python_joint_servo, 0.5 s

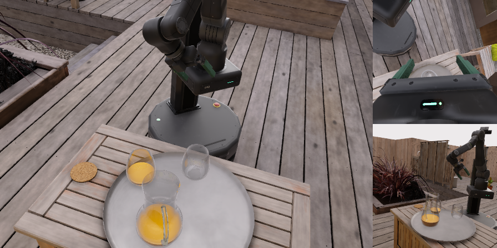R joints 48 33 84 31 92 -3, 359 -249 822, 11 65 -75, 76 43 48, 110. Torso joints 257. Camera 1120 -732 1362, -65 39 -65, 45 89 8
arm.servo_j([0.846, 0.570, 1.463, 0.541, 1.603, -0.050])
arm.gripper.move(0.110)
torso.move(0.257)

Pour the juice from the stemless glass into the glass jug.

arm.servo_j([1.050, 0.786, 1.336, 0.683, 1.692, 0.048])
